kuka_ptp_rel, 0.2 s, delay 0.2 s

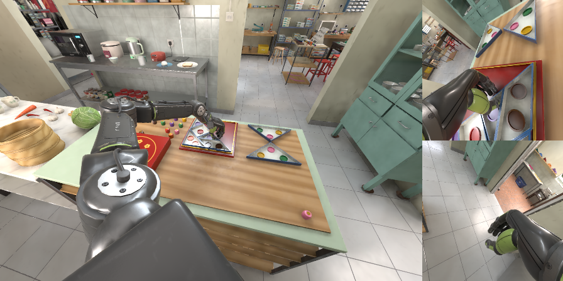R joints 98 119 -88 137 -107 68 -144, 288 -445 186, 0 0 -100, 97 -25 0, 15, tips 15 32 125, 21 62 125, 4 62 125, -12 62 122, -27 64 109. L joints 70 79 -86 84 95 -38 -15, 490 487 45, -1 4 -100, -96 26 2, 15, tips 15 -32 124, 21 -62 126, 5 -62 125, -12 -62 122, -27 -64 109. Torso joints 415. Base. Head 49 43. Camera 75 63 569, 49 55 -68, 75 -66 0

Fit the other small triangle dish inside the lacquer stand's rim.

R: GRIP(14.7)
L: PTP_REL {A1 1.45, A2 0.96, A3 1.40, A4 1.14, A5 -0.35, A6 -2.83, A7 0.63}
L: GRIP(15.2)
